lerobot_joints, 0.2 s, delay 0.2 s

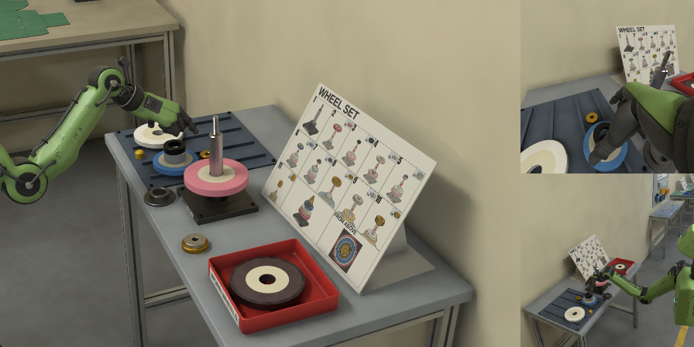R joints 33 18 98 -86 68, 658 -303 117, 47 27 -84, 50 -87 0, 70, tips 15 -11 123, 16 105 124, 6 44 77, -10 39 71. Torso joints 628. Base. Camera -304 -1609 930, 60 62 -50, 73 -69 2
{"j1.pos": 32.8, "j2.pos": 18.1, "j3.pos": 98.3, "j4.pos": -86.3, "j5.pos": 67.8, "grip.pos": 73, "thumb_x.pos": 14.9, "thumb_y.pos": -11.3, "thumb_z.pos": 123.3, "index_x.pos": 15.6, "index_y.pos": 104.7, "index_z.pos": 124.0, "middle_x.pos": 5.9, "middle_y.pos": 43.6, "middle_z.pos": 77.2, "ring_x.pos": -10.0, "ring_y.pos": 38.8, "ring_z.pos": 71.4, "t1.pos": 628.1, "forward.pos": 0.0, "left.pos": 0.0, "turn_left.pos": 0.0}

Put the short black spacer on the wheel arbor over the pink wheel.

{"j1.pos": 31.9, "j2.pos": 17.9, "j3.pos": 97.8, "j4.pos": -85.1, "j5.pos": 68.0, "grip.pos": 61, "thumb_x.pos": 14.9, "thumb_y.pos": -0.2, "thumb_z.pos": 124.0, "index_x.pos": 14.5, "index_y.pos": 96.0, "index_z.pos": 124.9, "middle_x.pos": 5.8, "middle_y.pos": 43.7, "middle_z.pos": 74.3, "ring_x.pos": -10.0, "ring_y.pos": 40.2, "ring_z.pos": 66.6, "t1.pos": 628.1, "forward.pos": 0.0, "left.pos": 0.0, "turn_left.pos": 0.0}
